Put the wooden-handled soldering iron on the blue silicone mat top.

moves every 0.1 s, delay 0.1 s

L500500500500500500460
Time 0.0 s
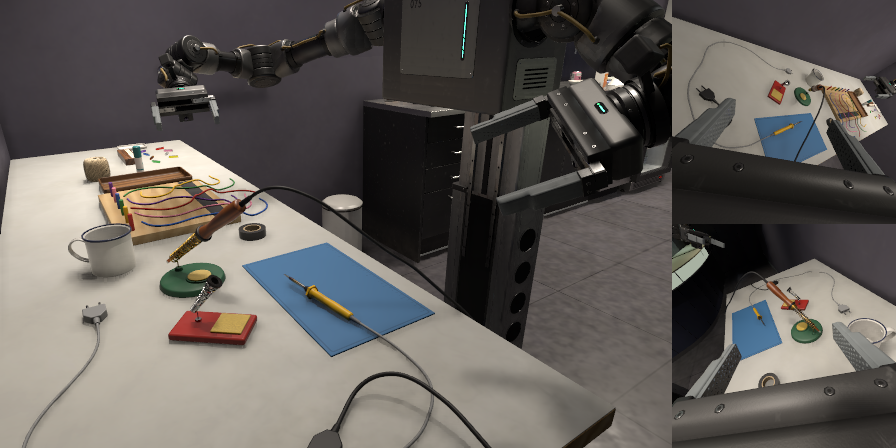C522 R419541499535535413407505465110e445517600 L541533371409539516498459591110e645539390

L494501505499501499460e502493496
L485503512497502497460e502484490
L474506520494504494469e494477480
L466508526490506491500e478477472
L464508527488507489500e466476467
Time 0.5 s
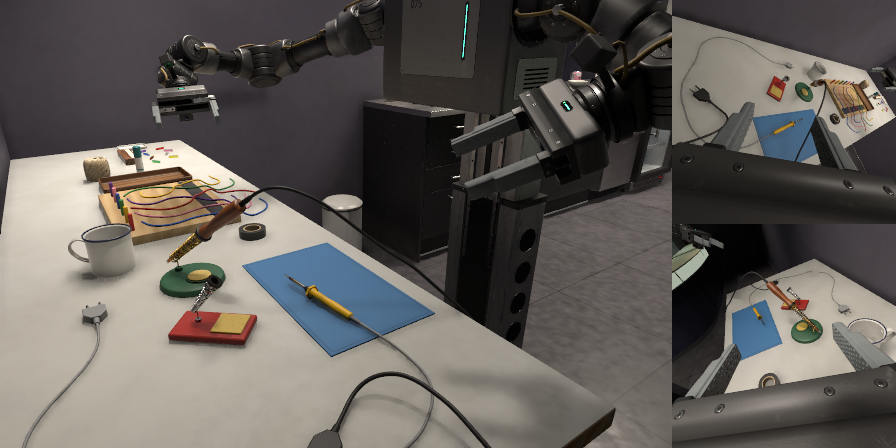C522 R420541499535535413407505465110e445517600 L534534377412545517500464593066e645534386

L465508526488507489500
L469508524490507490500
L471507523490506490500
L472506523490506490500
L469506523489507490500e432491483
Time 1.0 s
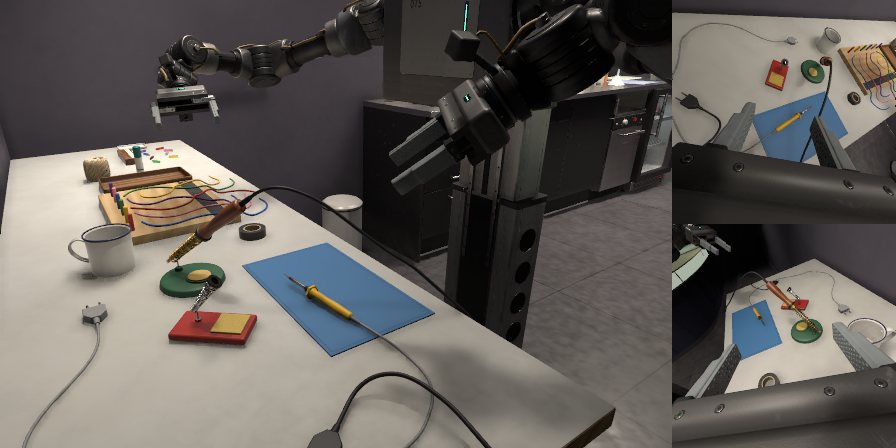C522 R419541499535535413407505465110e445517600 L517538389424563516506482598066e625524371

L465507526489508489500e427483485
L463508527488508488500e427467486
L463508528487508488500e428454490
L463508528487508487500e427448496
L463508529487508487500e423447506
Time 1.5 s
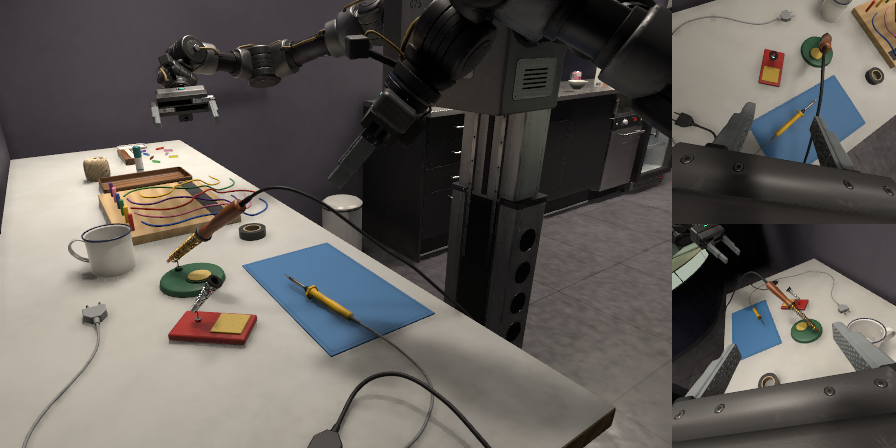C522 R419541499535535413407505465110e445517600 L499543402440579511517500599066e590512364

L463508528487508487500e425450515
L463508527487508487500e427453524
Re500501499 L463507527487508487500e429454533
L463507528487508487500e431454542
L463507528487508488500e436453550
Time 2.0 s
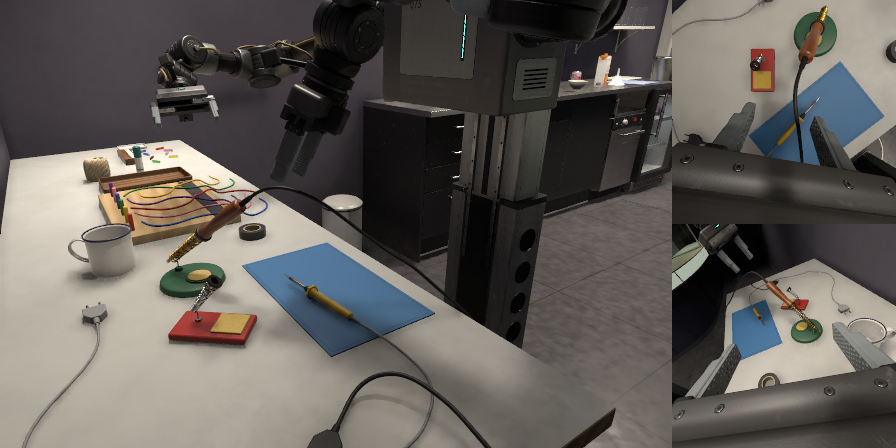C522 R419541499535535413407505465110e445517600 L480547416460592499532515593066e552488372

L463508527487509488500e440457558
L463509526487509488500e444460567
L462510526487508488500e448466576
L462512525487508488500e452477584
L463514523487508488500e458492588
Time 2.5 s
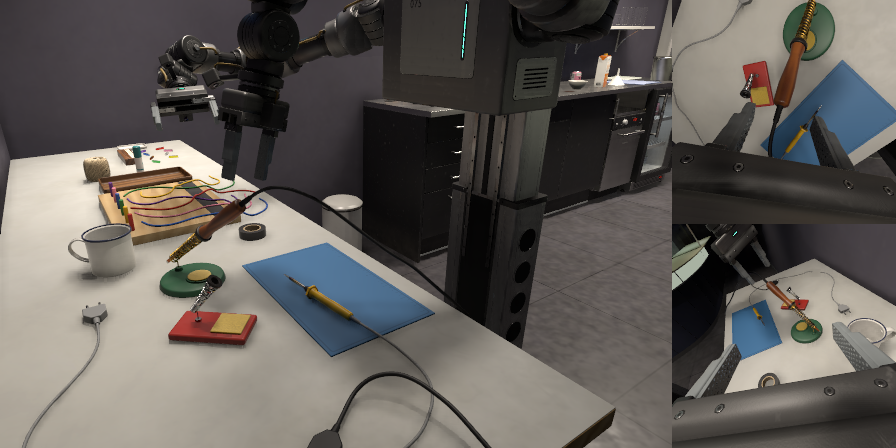C522 R419541499535535413407505465110e445517600 L461552429480596482550526583066e523467402

L467517518489507490500e466509579
L475520512492505493500
L485519505496504496500
L494512501
hold
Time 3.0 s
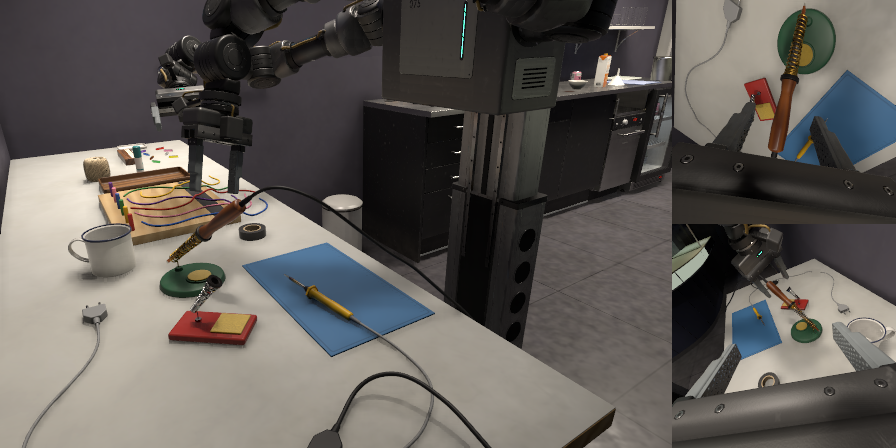C522 R419541499535535413407505465110e445517600 L448560435491595469561530573066e508471436

hold
hold
hold
hold
L500509497500500500484
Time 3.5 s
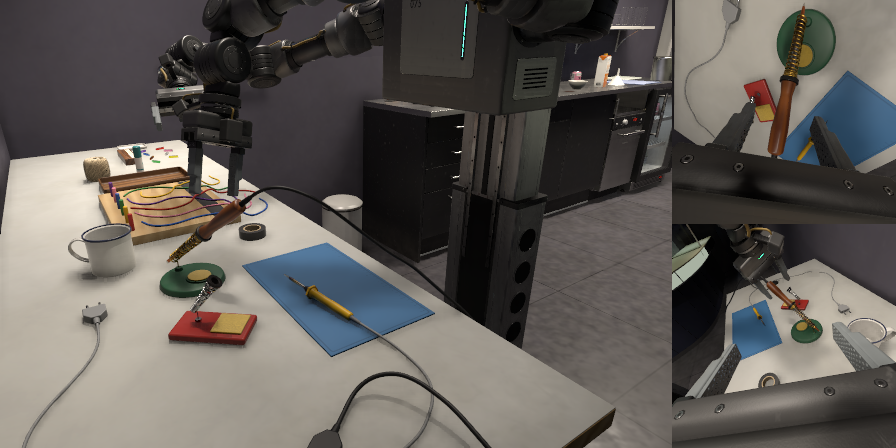C522 R419541499535535413407505465110e445517600 L448560435491595469562530573066e507472436

L499518494
L498527491
L497529491
L498526493500500501500
L499519494
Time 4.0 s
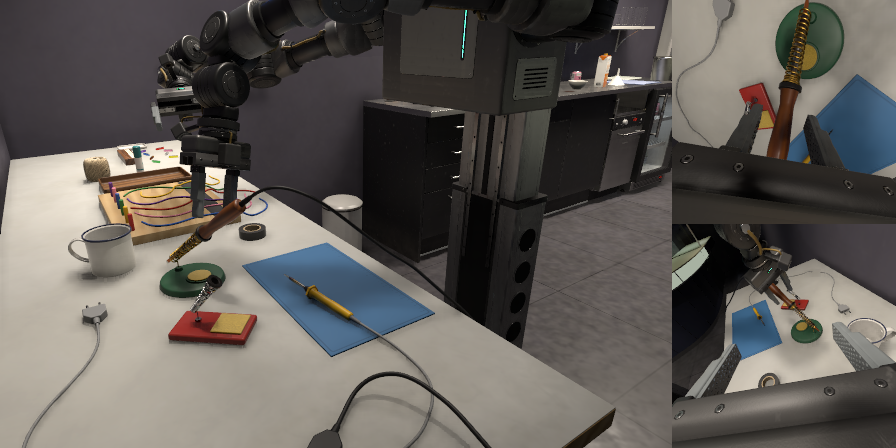C522 R419541499535535413407505465110e445517600 L447571432491595470561529573050e506478436

L500510496
hold
L500500500
hold
hold
L500500500500500500460
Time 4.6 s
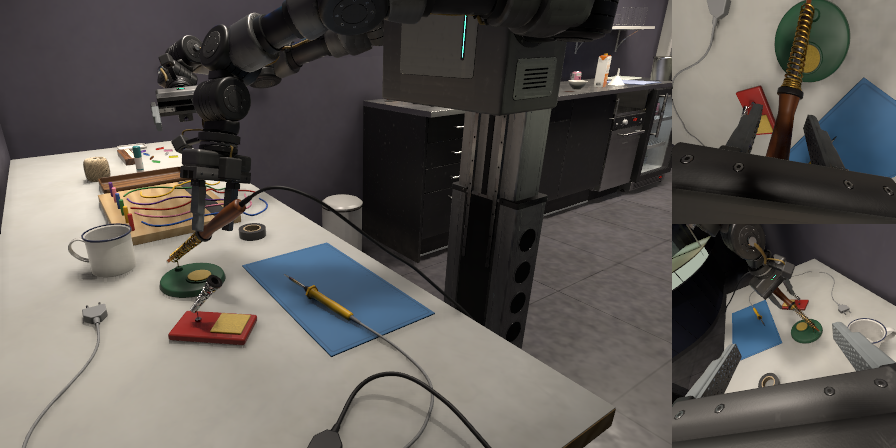C522 R419541499535535413407505465110e445517600 L447574431490595469561530573050e506482435

L501500500500500500460
L501499500500500500460
hold
hold
hold
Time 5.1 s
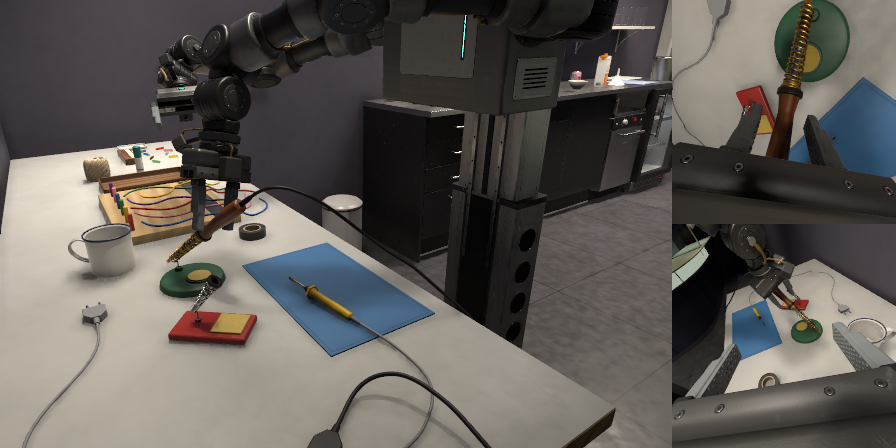C522 R419541499535535413407505465110e445517600 L447574431490595469561530573050e506482435

hold
L500500499500500500460
hold
hold
L503498498
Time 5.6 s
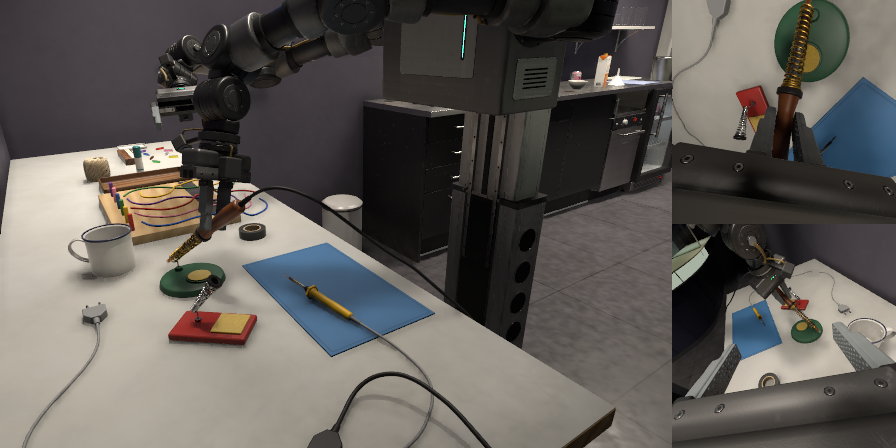C522 R419541499535535413407505465110e445517600 L447574431490595469561530573020e506482435

L508493495
L516487492
L523481488
L528477486
L530475486
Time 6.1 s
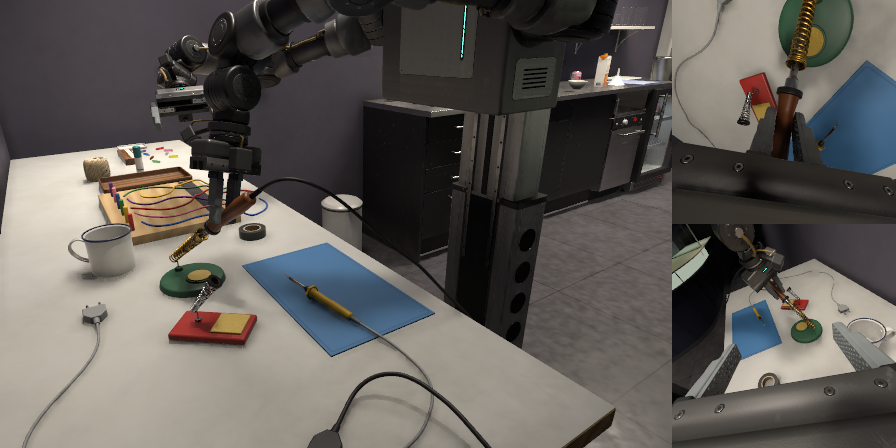C522 R419541499535535413407505465110e445517600 L453569427490595469561531573020e509476428

L530474485
L529474486
L530475486
L531475486501500500500e522474474
L533484491503500503500e525477471
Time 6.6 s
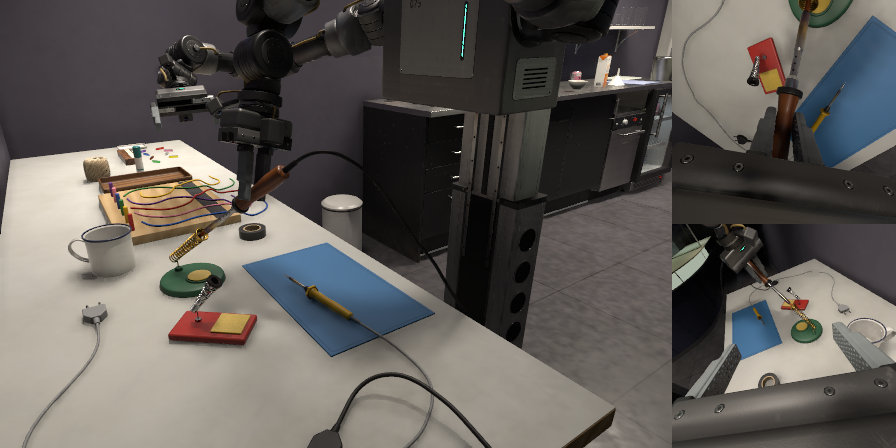C522 R419541499535535413407505465110e445517600 L468557420489595469561531573020e518463412

L535499501505501509500e527488466
L535515512507502514500
L531526521509502516500
L526533524511502516500
L522537524511501516500
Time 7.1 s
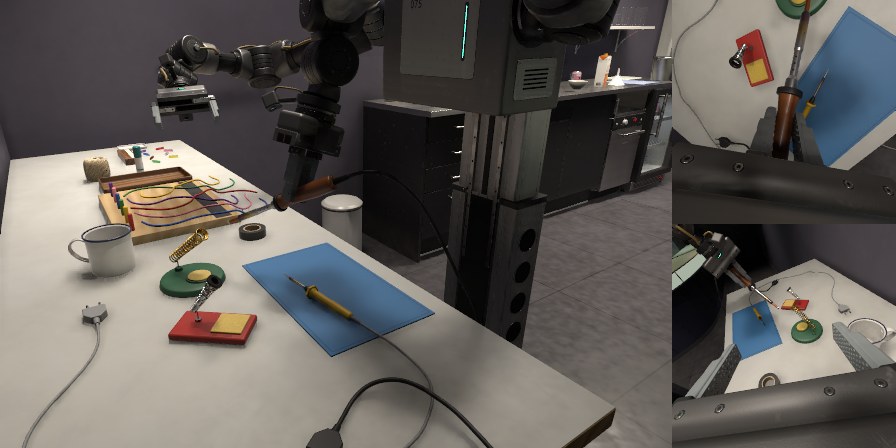C522 R419541499535535413407505465110e445517600 L484561424470593480556535575020e530461396

L519538522512501515500
L516536518515500511500
L513534514518500508500
L510533510519500506500e547554462
L507534507518500504500
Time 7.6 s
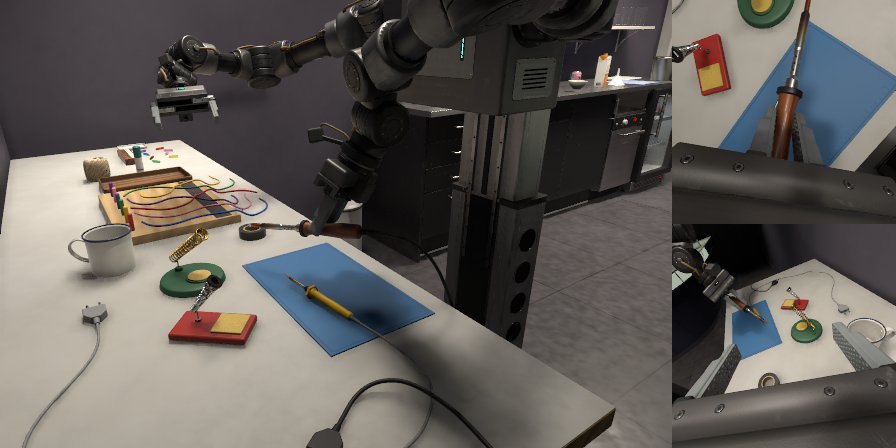C522 R419541499535535413407505465110e445517600 L492579434451587502550526583020e540484381

L504534504516500500500
L502532503512500498500
L501526502507500497500
L500517501
L500508500
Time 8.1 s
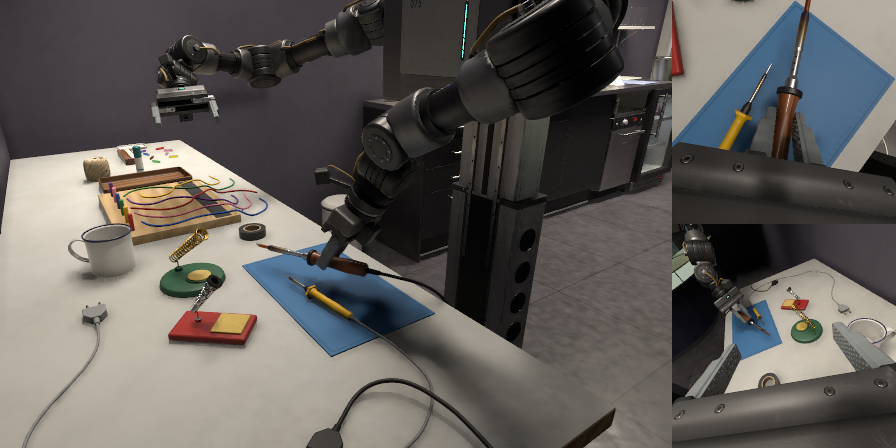C522 R419541499535535413407505465110e445517600 L494594436452586520549508587020e555504372

hold
hold
L500499500501500500500
hold
hold
L500500500
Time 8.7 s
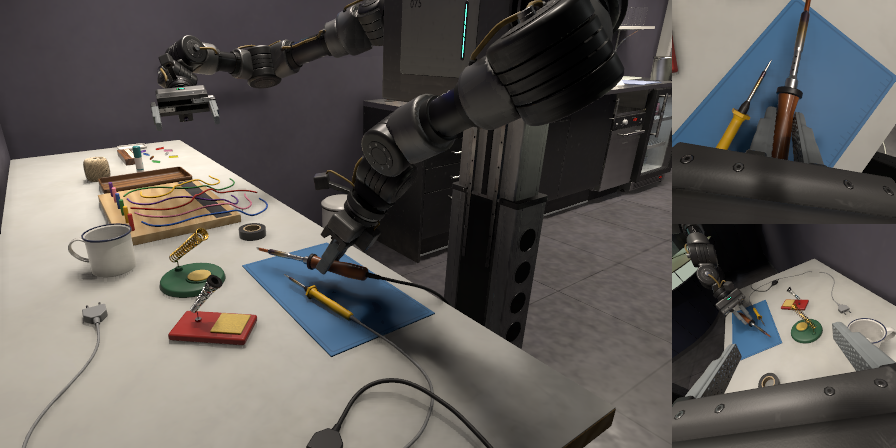C522 R419541499535535413407505465110e445517600 L494595436453586520549507587020e555506373

hold
L500505500
L500510500
L500513500
L500512500
L500509500500500501500
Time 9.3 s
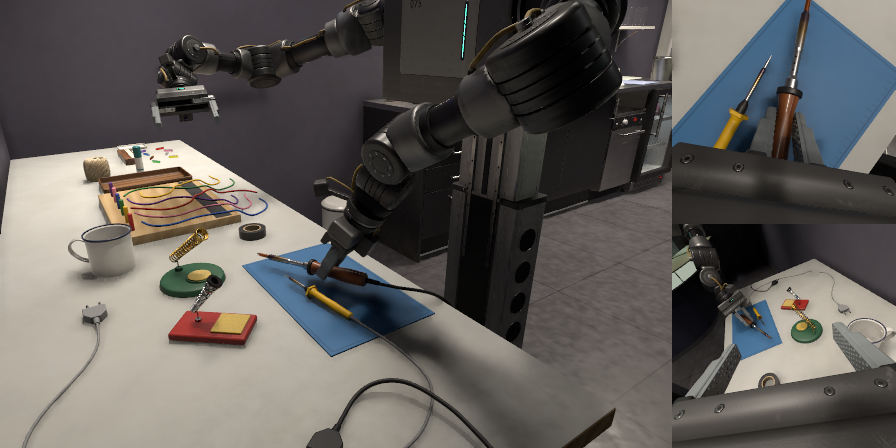C522 R419541499535535413407505465110e445517600 L494599436453586520550507587020e556508373

L501506500
hold
hold
hold
L500502500500500499519
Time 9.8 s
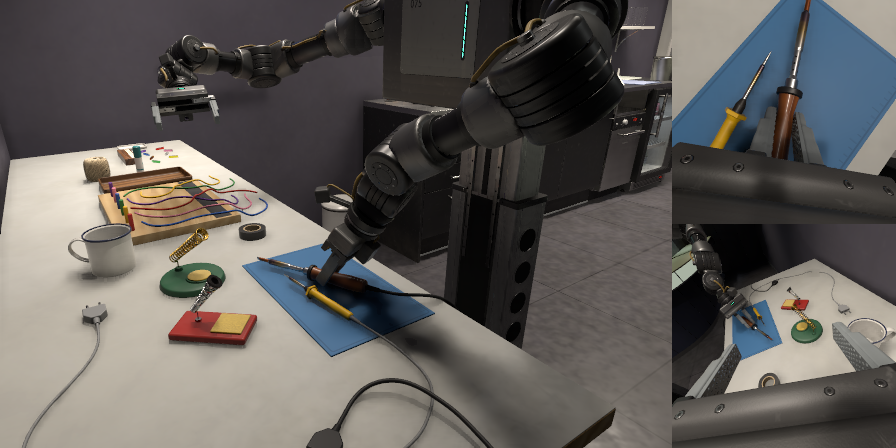C522 R419541499535535413407505465110e445517600 L493601436452585521549507587020e557511373

hold
hold
hold
L501496500
L502486499
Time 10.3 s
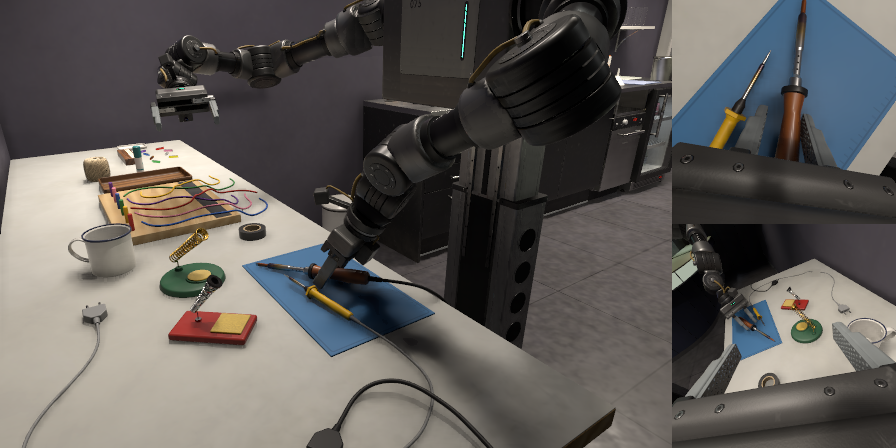C522 R419541499535535413407505465110e445517600 L493602436453586521549507587039e556511373

L504474499499500500500e498477495
L506462498497499499500
L510456499496499497500
L513453500495498497500
L515457502495498497500
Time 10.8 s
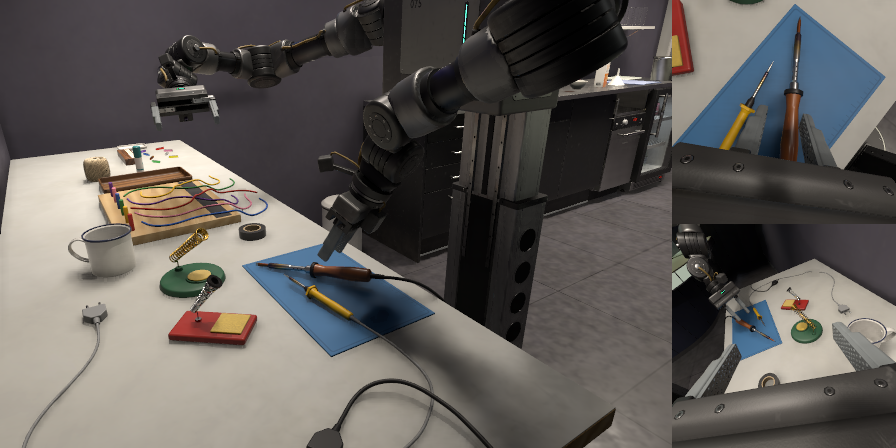C522 R419541499535535413407505465110e445517600 L497586435454587517549509587039e554499372

L513466502496498497500e485460508
L509477500e490469506
L505489500e496484503
L502497499499500499500e497495502
L501500500
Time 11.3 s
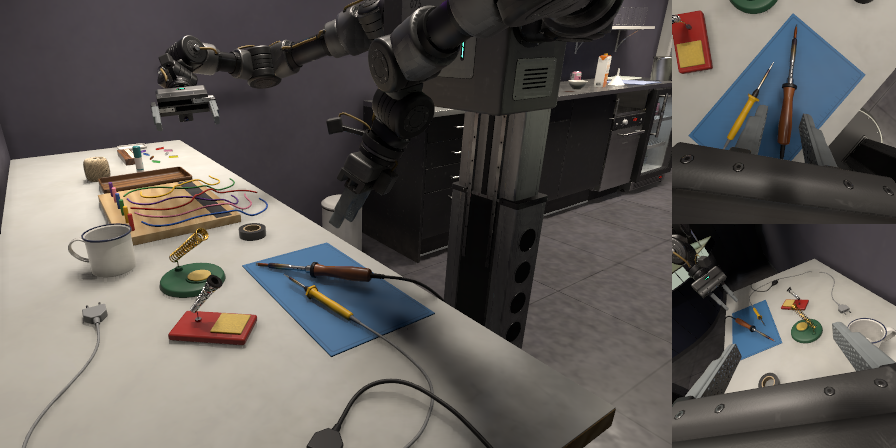C522 R419541499535535413407505465110e445517600 L501573436456589512547512588039e550482374

hold
hold
hold
hold
hold
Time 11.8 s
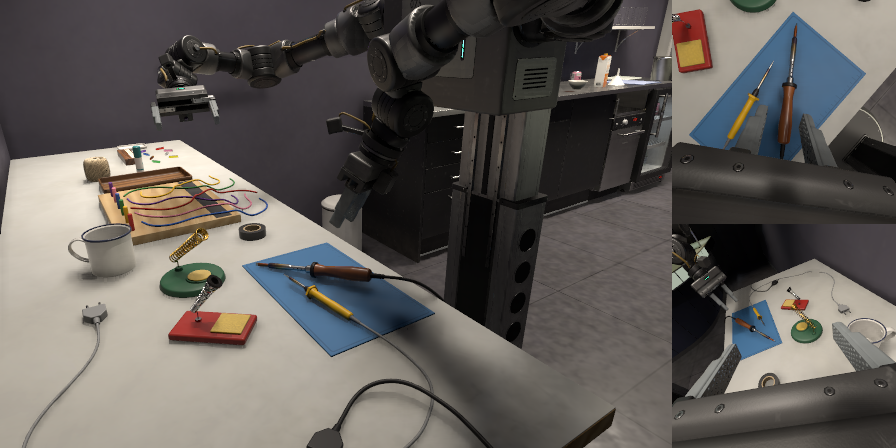C522 R419541499535535413407505465110e445517600 L501573436457589511547512587039e549482374

hold
hold
hold
hold
hold
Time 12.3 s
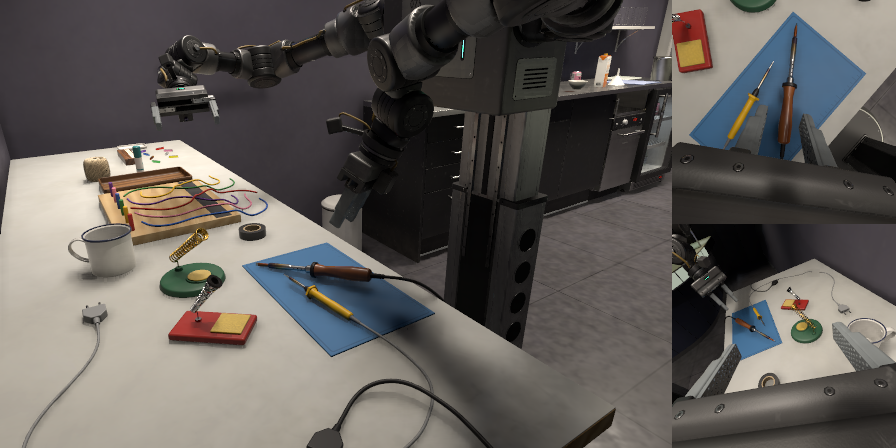C522 R419541499535535413407505465110e445517600 L501573436457589511547512587039e549482374

done
